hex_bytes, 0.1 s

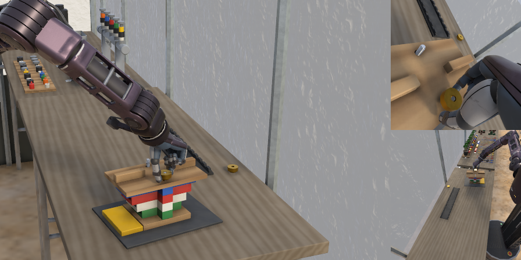R -55 549 1186, 1 100 0, 56 0 83, 19, tips 12 17 105, 12 61 105, 5 36 61, -8 34 52, -18 33 47. Base. Camera 676, 1 35 94, 100 -2 0

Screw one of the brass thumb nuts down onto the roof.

8008008007FD806568E5280A8787E080D78E7E0800800800800800800800800800800800800
